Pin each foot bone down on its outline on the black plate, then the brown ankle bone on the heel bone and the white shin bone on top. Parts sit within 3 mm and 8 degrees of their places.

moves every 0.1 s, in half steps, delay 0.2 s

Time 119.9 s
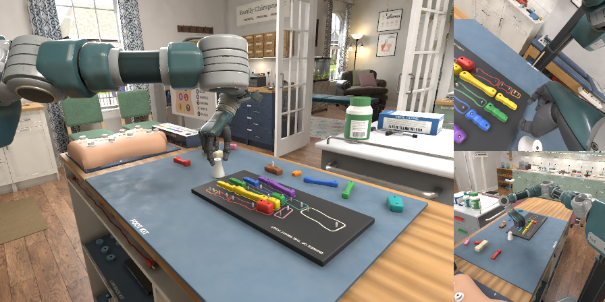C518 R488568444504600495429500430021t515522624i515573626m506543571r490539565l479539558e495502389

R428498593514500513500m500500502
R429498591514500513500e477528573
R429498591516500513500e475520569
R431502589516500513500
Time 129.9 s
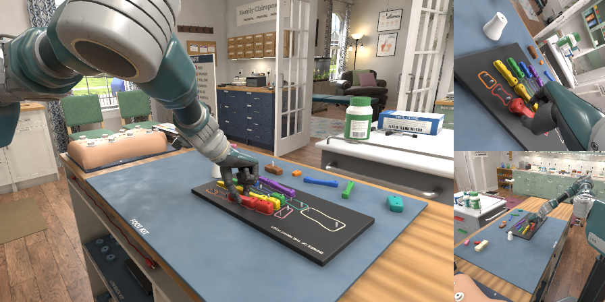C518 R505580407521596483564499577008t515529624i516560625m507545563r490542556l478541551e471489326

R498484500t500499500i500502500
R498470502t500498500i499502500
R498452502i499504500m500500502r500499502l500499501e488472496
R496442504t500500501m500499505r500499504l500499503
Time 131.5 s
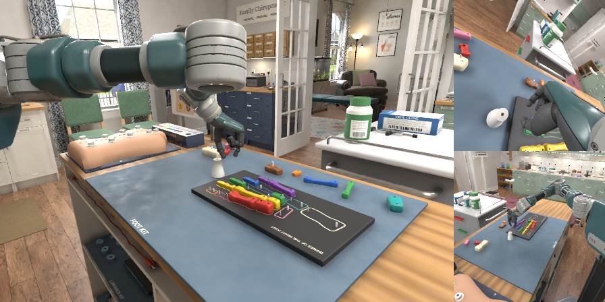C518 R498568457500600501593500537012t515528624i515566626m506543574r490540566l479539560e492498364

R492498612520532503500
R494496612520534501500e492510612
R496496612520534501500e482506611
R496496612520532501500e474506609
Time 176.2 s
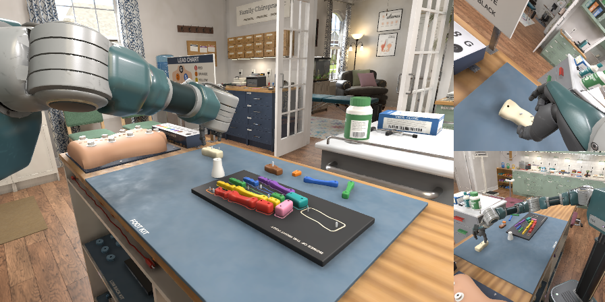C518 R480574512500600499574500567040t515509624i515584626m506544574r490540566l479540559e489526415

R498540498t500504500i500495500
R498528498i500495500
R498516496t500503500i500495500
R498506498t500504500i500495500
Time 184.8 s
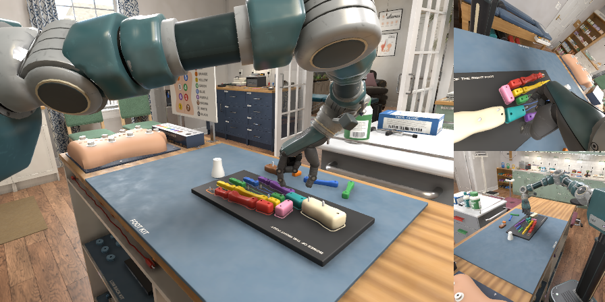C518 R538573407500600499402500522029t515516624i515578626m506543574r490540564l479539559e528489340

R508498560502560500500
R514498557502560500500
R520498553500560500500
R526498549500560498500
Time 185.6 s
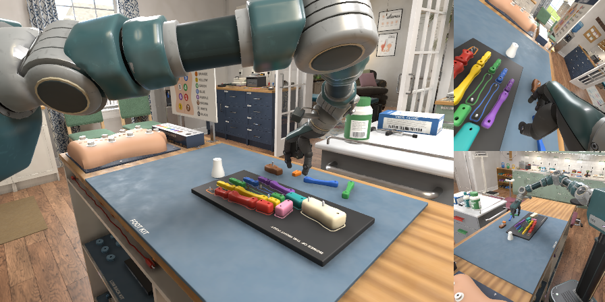C518 R545573431499600499458500591029t515516624i515578626m506543574r490540566l479539560e529490342

R533498521500550498500
R533498515500546498500
R532498511500544498500
R528498507500542498500
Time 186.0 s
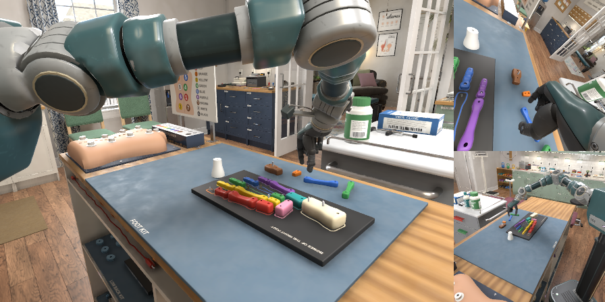C518 R553573437500600500495500600029t515516624i515578626m506543574r490540566l479539560e528489344

R526498503500538498500
R526498501500538500500
R524500499500536500500
R518508499500530500500
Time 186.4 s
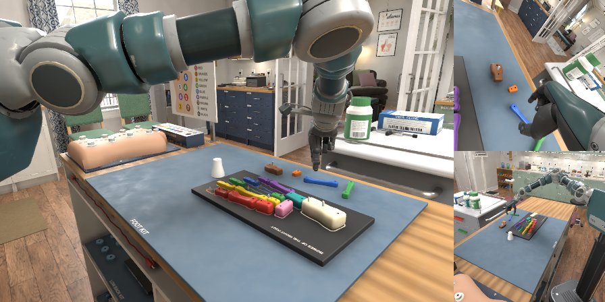C518 R559573438501600499522500598029t515516624i515578626m506543574r490540566l479539560e528486346

R512516498500522498500
R506520498500514498500
R502518496
R498510496500502500500
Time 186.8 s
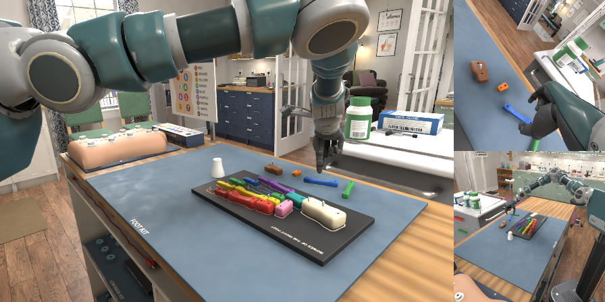C518 R564575438501600499543500590029t515516624i515578626m506543574r490540566l479539560e528485349

R496504498
hold
hold
hold
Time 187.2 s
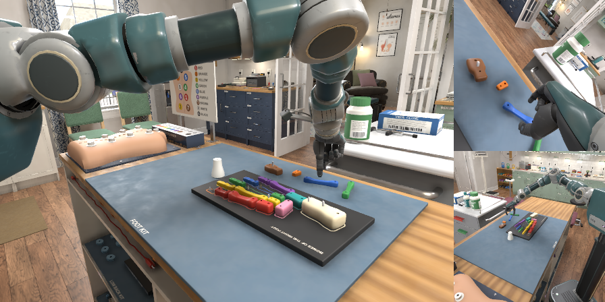C518 R565578438501600499545501589029t515516624i515578626m506543574r490540566l479539560e528486350

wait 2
R498510498t500505500i500493499
R498524498502502500500
R496536498t500505500
R496536498t500504500i500496500
R496526498t500504500i500496500
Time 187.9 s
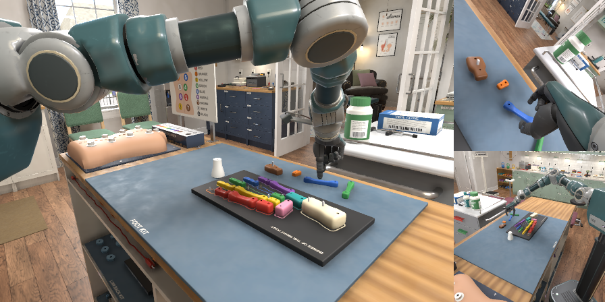C518 R565580438501600499546500589024t515519624i515573625m506543574r490540566l479539560e528488350

R496514498t500504500
R496506498t500504500i500496500
Rt500504500i500496500
Rt500505500i500496500
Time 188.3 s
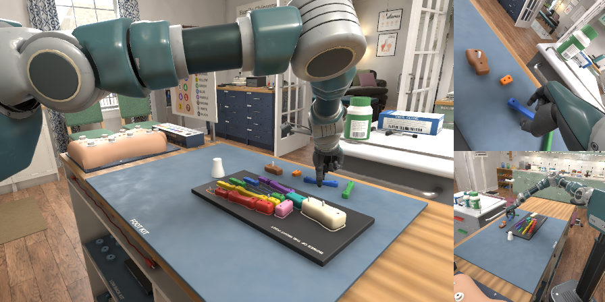C518 R565587438500600500546500589017t515524624i515569625m506543574r490540566l479539560e529492351

Rt500505500i500496500
Rt500506500i500496500
Rt500507499i500496500
Rt500507499i501495500
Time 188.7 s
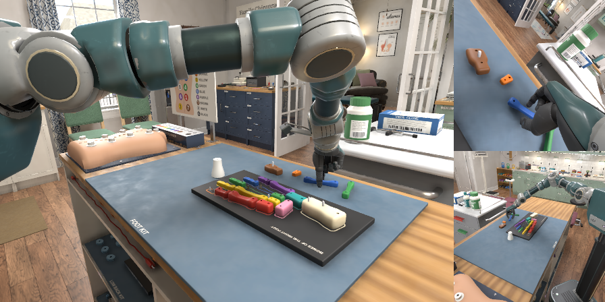C518 R565587438500600500546500589013t515526625i515565625m506543574r490540566l479539560e529493351

Rt500507499i501495500
Ri501495500
R496500500t500505500i500495500
Rt500501500i500498500
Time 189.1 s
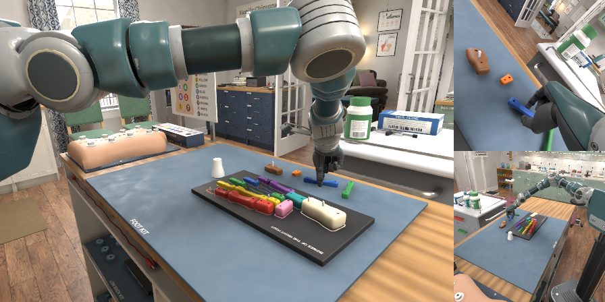C518 R565587438500600500546500589006t515530625i516560625m506543574r490540566l479539560e529493351

Rt501505498i501495498r500500499
Rt501510496i501491496m500500497r500500497l500500497
Rt502514495i502488495l501500497
Rm500500497r500500497
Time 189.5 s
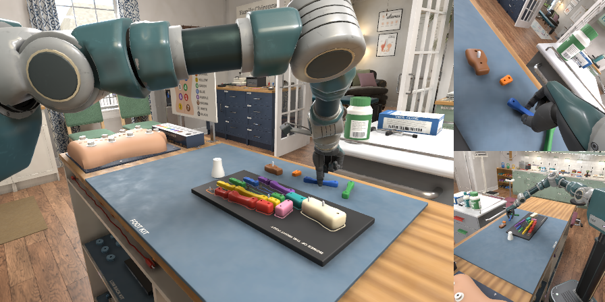C518 R565587438500600500546500589003t515533625i516557626m506543574r490540566l479539560e529493351

Rt501512497m500500497r500500497l501501498
R496496498m500500497l501500498
R494484496m500500497r500500497l500500498
R492468496500502500500m500500497r500500497l500500498
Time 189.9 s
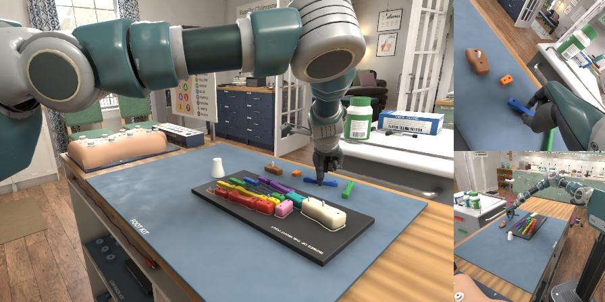C518 R565587438500600500546500589001t515534624i516557625m506544570r490540562l479540556e529493351

R484448491500506500500e492448500
R474436487500508500500m500500497r500501498l500501498
R465444483500510498500
R459464478500512500500m500500497r500501498l500501498
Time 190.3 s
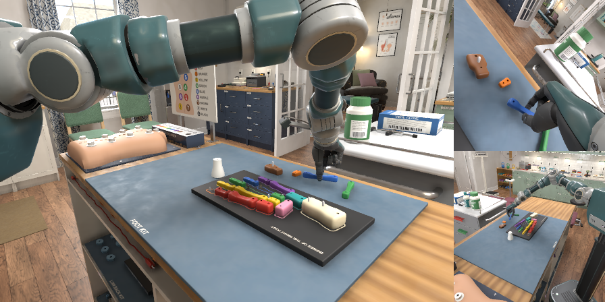C518 R563581437500600500548500588001t515534624i516557625m506544567r490540559l479540554e528486351

R455486474500514500500
R451496474500516500500
R441502470500518500500m500501499r499502499l500501499
R431500463500522500500
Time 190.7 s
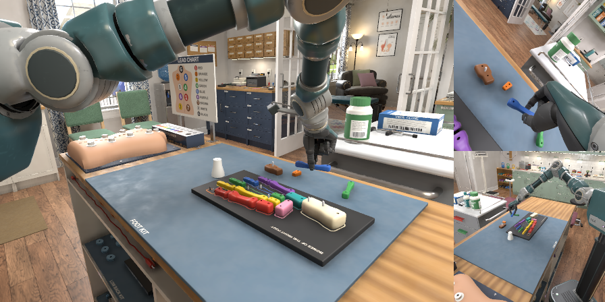C518 R555572434501600500555500584001t515534624i516557625m507544564r490541557l478541552e524472350

R418500455500526500500
R410502451500528500500
R414512453500526502500
R425524459500522502500
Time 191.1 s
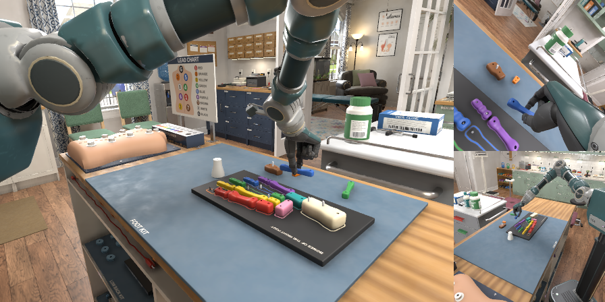C518 R541573427501600500568499574001t515534624i516557625m507545563r490542556l478542551e524471343

R453528474500514500500
R476524487500506500500
hold
R496504498
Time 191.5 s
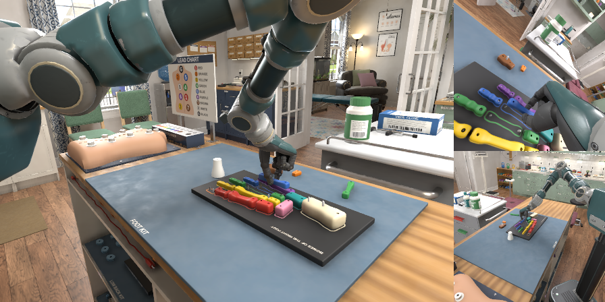C518 R526576419501600501578499562002t515534624i516557625m507545563r490542556l478542551e525475341

hold
hold
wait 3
R498498500500504500500
R500500500498508500500
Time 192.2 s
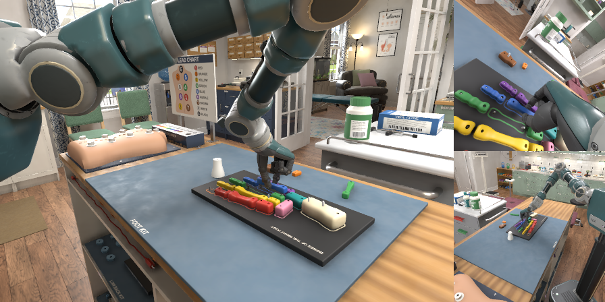C518 R525578418500600501579499562002t515534624i516557625m507545563r490542556l478542551e525476342

R500502500498508500500
hold
R496504498
R496506498
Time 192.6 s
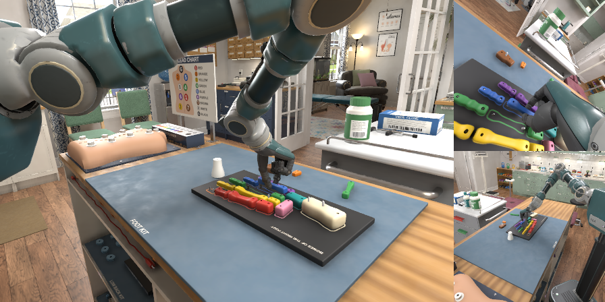C518 R525579418500600500582500558002t515534624i516557625m507545563r490542556l478542551e526477342

R498508498
R500508498
R498510500
R498510498
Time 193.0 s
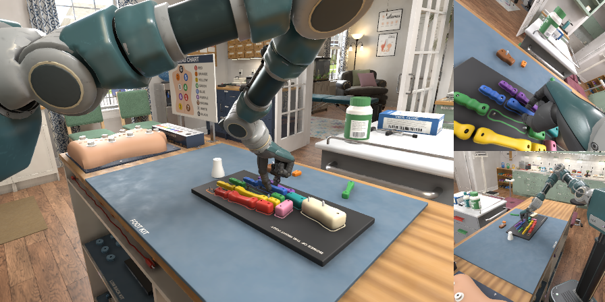C518 R525580418500600500582500558001t515534624i516557625m507545563r490542556l478542551e526478343

R498506498
R498502498
hold
hold
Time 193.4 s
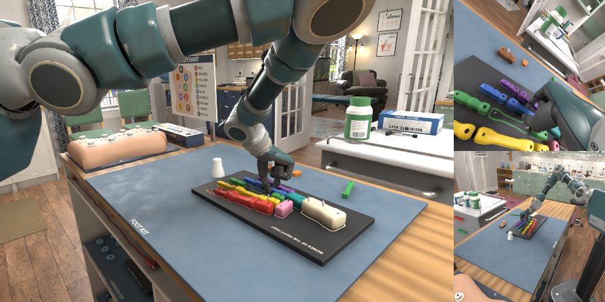C518 R525582418500600500582500558002t515534624i516557625m507545563r490542556l478542551e527480343

hold
Rt501506498i501494498
R498500498t500499500i500499500
Ri500501500
R498496498t500499500i500502500
R500484500500502500500t500498500i500502500
R504468500502504500500
R522458503504516502500t500499500
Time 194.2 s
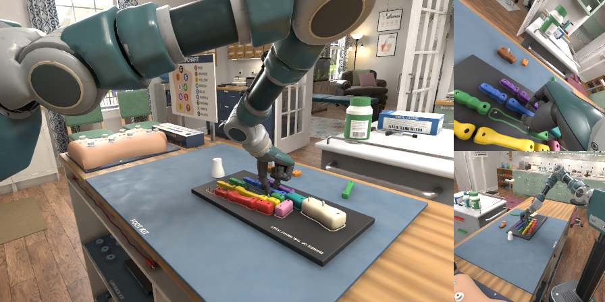C518 R525582418500600499582500558004t515532624i516558625m507545563r490542556l478542551e527480343

R544456506506528502500t500501500i499502500m500499505r500500503l500498503
R568470509508542504500t500501500m500499504r500499504l500499503
R586486511510554504500i499502500m500499507r500498507l501498506
R592496511512558504500i500501500r500500504l501499503
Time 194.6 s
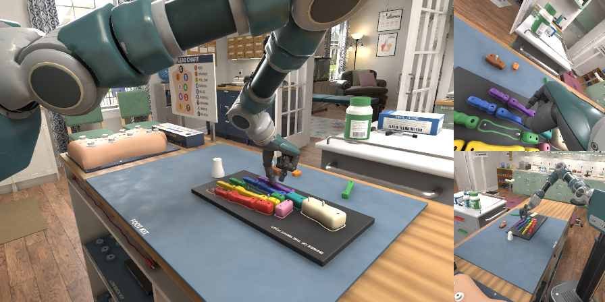C518 R530574419499600502588499548006t515531624i516560625m507545564r490542557l478542551e525476341

R590498511514558503500m500501504r500500504
R590498507514558501500m500500502r500500502l500500502
R588498503514558499500m500500502r500500502
R586498501512558496500m499500502r500500502
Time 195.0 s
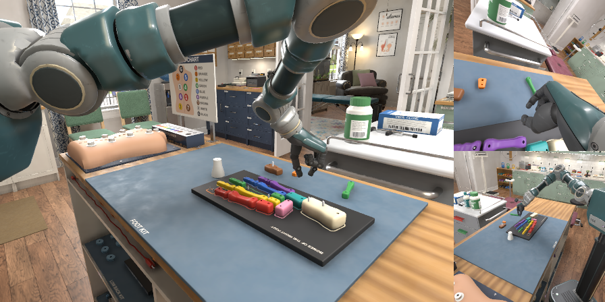C518 R550573422499599511600500508006t515532624i515562625m507544570r490541563l478540556e527481343

R582500501512558494500m499500502l501500502
R568510499510550494500m500500502r500499501
R552518498508538494500
R530520497504524496500m500500501
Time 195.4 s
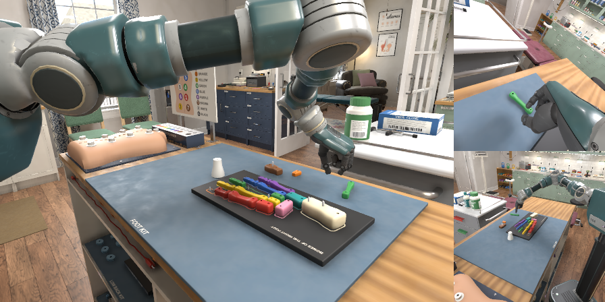C518 R570573423508598519593500464006t515532624i516562625m506544573r490541565l478540558e529491347

R510518496502510498500
R502510498
hold
hold
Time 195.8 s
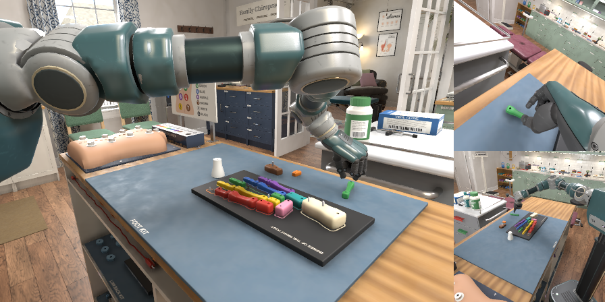C518 R578577423514597521585500447006t515532624i516562625m506544574r490540566l479540559e529498351

hold
Rt500495500i499506500
Rt500493500i499507500
hold
hold
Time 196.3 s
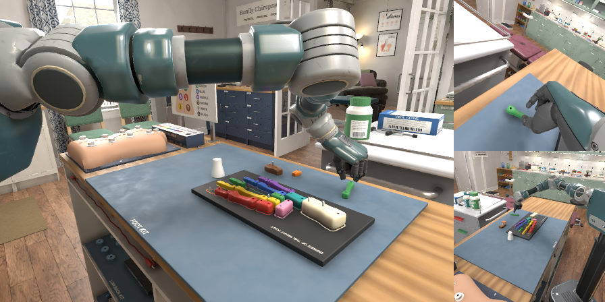C518 R579578423514597521585499447007t515531624i515563625m506544574r490540566l479540559e529499351

hold
Ri500501500
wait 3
R498512496500502500500t500503500i500497500
R498526496t500505500i500495500
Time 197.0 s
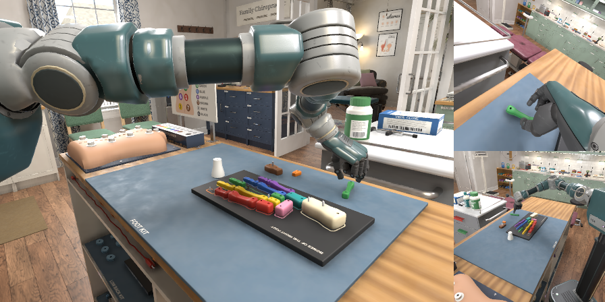C518 R579578423514597521585499447017t515525624i515569625m506544574r490540566l479540559e529499351

R498534498t500505500i500495500
R498534500t500505500i500494500
R496524500t500504500i500494500
R498514498t500504500i500494500
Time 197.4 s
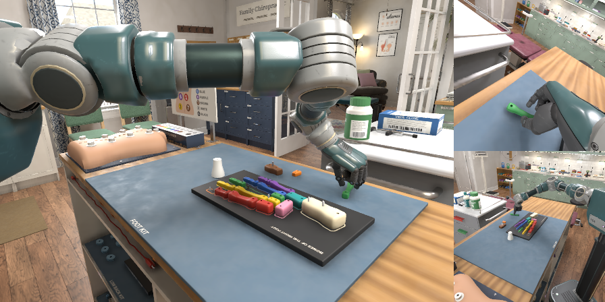C518 R579584423514597521584499446010t515529624i515564626m506544574r490540566l479540559e529502352

Rt500504500i501494500
Rt500504500i501494500
Rt500501500i500498500
Rt500506498i501494498m500500499
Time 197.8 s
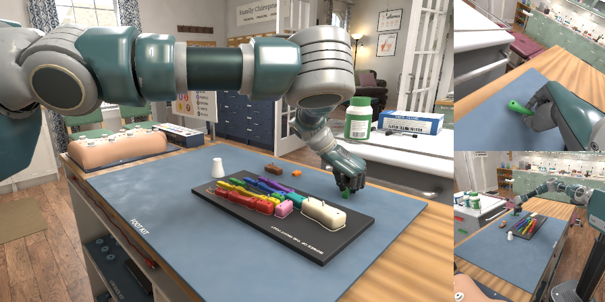C518 R579586423514597521584499446003t515533625i516558626m506544574r490540566l479540559e529504353

Rt501511496i502489495m500500497r500500497l500500498
Rt501514495i502487495
Rt501514495m500500497r500500497l501500497
Rt501514496m500500497r500500497
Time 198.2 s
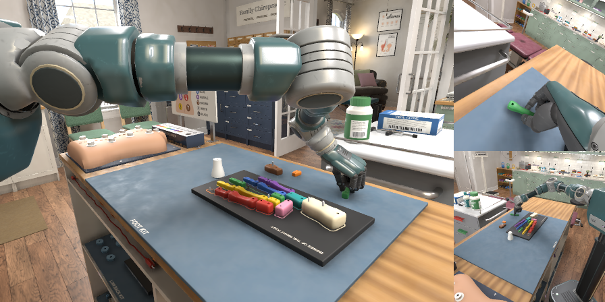C518 R579587423514597521584499446002t515533624i516556625m506544573r490540564l479540558e529504353

Rm500500497l501501498
Rm500500497r500500497l500500498
R498498498
R498486500500498500500m500500497r500501497l500500498
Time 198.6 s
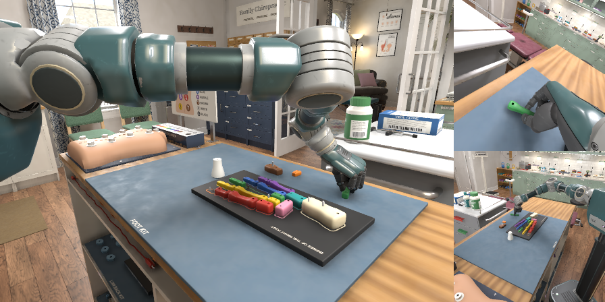C518 R579587423514597521584499446001t515534624i516556625m506544569r490540562l479540556e529504353

R496468506500494500500
R493446522500480498500t501509497i501491497m500500497r500501497l500501498
R489436540500464498500t501506498i501495498m500500497r500501498l500501498
R480448557502452500500m500500499r500501499l500501499
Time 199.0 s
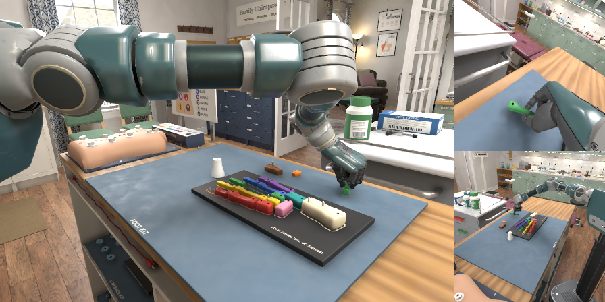C518 R578582424513597521586499449001t515534624i516556626m506544566r490541558l479540553e529502353

R471468567502444500500r500501501
R465484569500440500500t501507498i501493498m500500501l501500501
R459494567500438500500t501508498i501492498
R454498562502438500500t501509498i501490497m500500499r500501499l500500499
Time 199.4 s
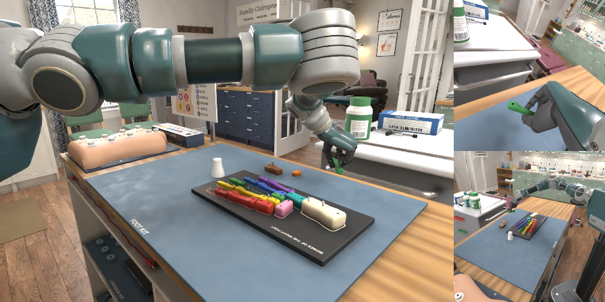C518 R574573437505597525599499485002t515534624i516557625m506544565r490542557l478541552e529499351

R446498558502438500500t502511497i502489496
R440498552502440500500t502512497i502488496m500501498
R436498548502440500500t502513496i502487495r499500499
R434498540500440500500
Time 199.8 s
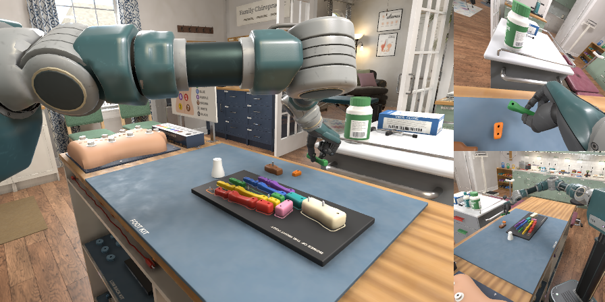C518 R563573451493597524595500531001t515534624i516556626m506544564r490543557l478541552e529501352

R433498533500442500500
R431498527502442500500
R429498521502442500500
R427496513500444500500
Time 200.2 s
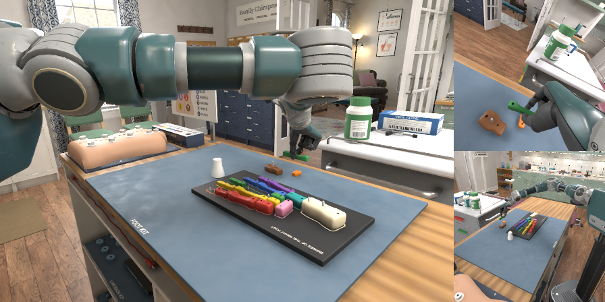C518 R549573460483597518573500569002t515534624i516556625m506545563r489543556l478541551e529503354

R428498507500444500500
R428498501500442502500
R430498495500442502500
R432498489502442500500
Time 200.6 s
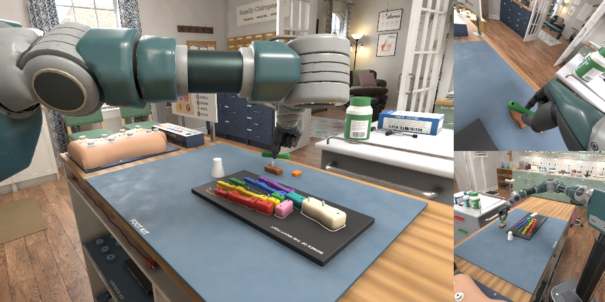C518 R534573463477597509538500592002t515534624i516556625m506545563r489543556l478541551e529505355

R433498483502442500500
R435498478500442500500
R439498472500440500500
R443498466500440500500
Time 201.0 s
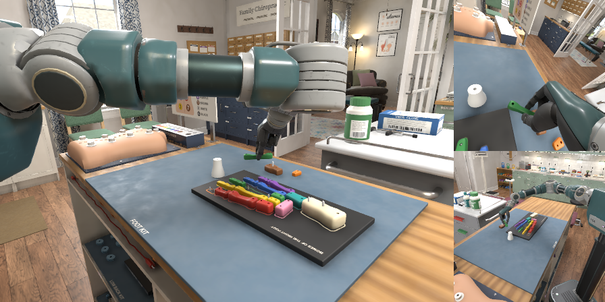C518 R519573461475597499496500600002t515534624i516556625m506545563r489543556l478541551e529508356

R447498460500440500500
R454500454498438500500
R460500452498438500500e495514514
R466498451500438500500
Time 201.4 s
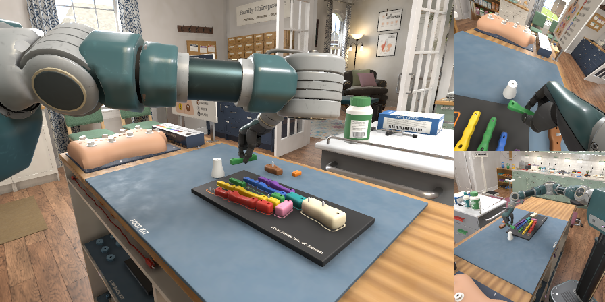C518 R508573453478597488453500588002t515534624i516556625m506545563r489543556l478541551e528511358

R474498447500438500500
R482500443498438500500
R488500444498438500500
R496500446498438500500
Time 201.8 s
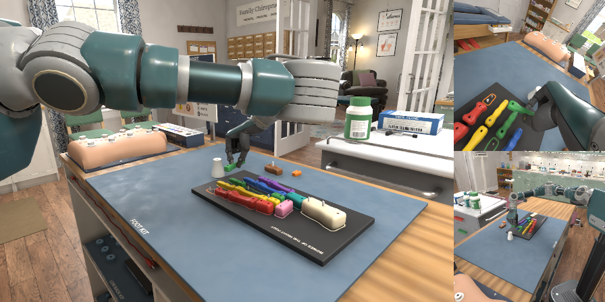C518 R501573442485597480418500558002t515534624i516556625m506545563r489543556l478541551e528513360

R504500448498438498500
R512500450498438498500
R518500451498440498500
R524500455498440498500
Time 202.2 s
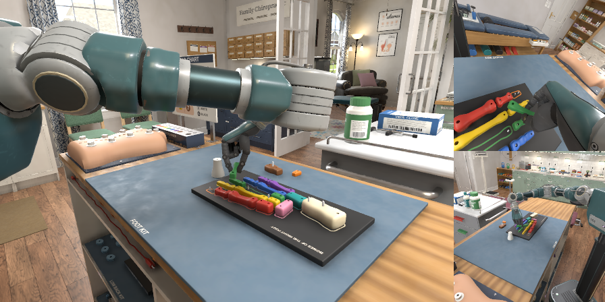C518 R501573431496597475401500515002t515534624i516556625m506545563r489543556l478541551e527515362

R530500459498440498500
R535500465498440498500
R537502471498442498500
R535510479500450498500
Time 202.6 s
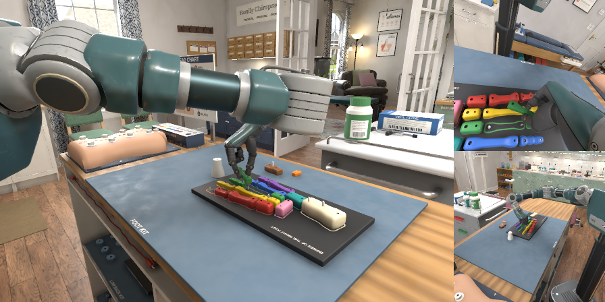C518 R507573422507597476405500470002t515534624i516556625m506545563r489543556l478541551e526517365

R529520485500460496500
R518524491498476496500t502511496i502490496
R508522494498490498500t502513496i502488496
R502512496500496498500t502511497i502489497
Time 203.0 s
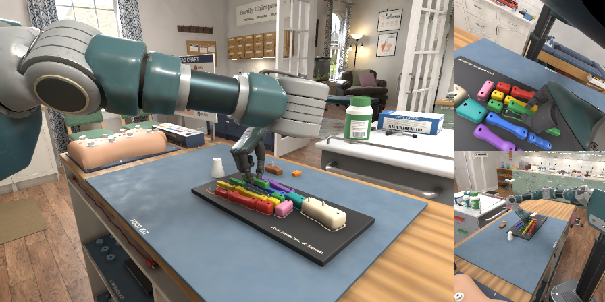C518 R514575419515597480419500442002t515534624i516556625m506545563r489543556l478541551e525519367

Rt501507498i501493498
R498498498t501506499i501494498m500499501
Rm500499502r500500501l501500501
hold
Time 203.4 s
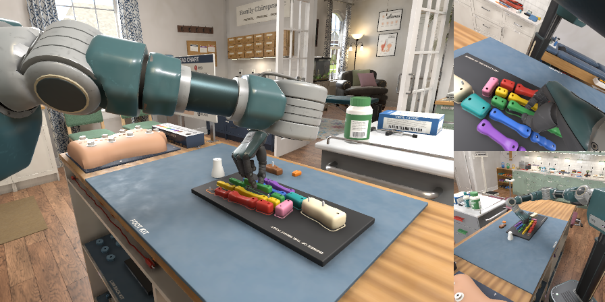C518 R515579418517596480422501437002t515534624i516557626m506545563r489543556l478541551e525520367

Rm500500502r500499502l501500502
hold
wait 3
R500500498500500502500e500496504
R500504498498500504500e500494508
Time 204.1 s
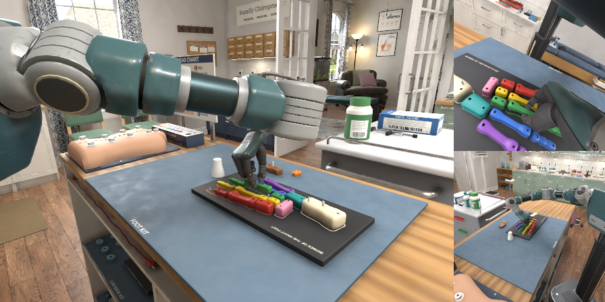C518 R515579418517596480422501438002t515534625i516557626m506544566r490542559l478541553e525520367

R500506498498498504500e498500508
R498506498e498502506
R498506498500500500500e500498504
R498506498
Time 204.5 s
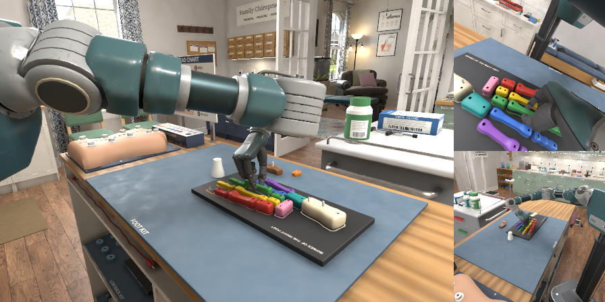C518 R515580418515597479422498437002t515534625i516557626m506544566r490542559l478541553e525520368

R498506498
R498506498
R498506498
hold
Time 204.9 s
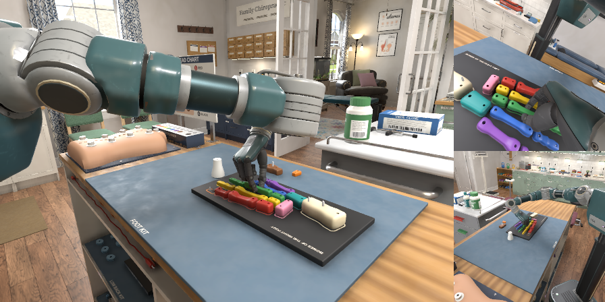C518 R515581418515597479422498437002t515534625i516557626m506544566r490542559l478541553e525520369

hold
hold
R498496498t500503499i500497499
Rt500501500i500499500
R498494498t500499500i500501500
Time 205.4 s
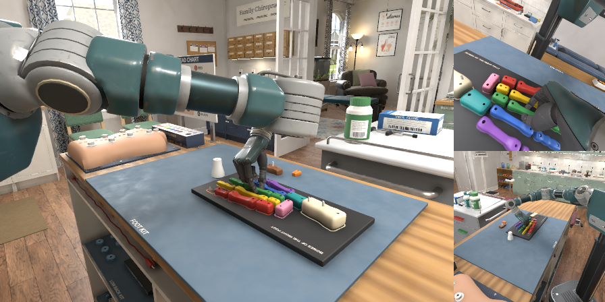C518 R515582418515597479422498437002t515534625i516557626m506544566r490542559l478541553e524520369

R498492498t500498500i500502500
R498484498t500498500i500502500
R496472500502504500500t500497500i499503500
R492462504504514502500t500498500i499504500m500500502r500500502l500500502
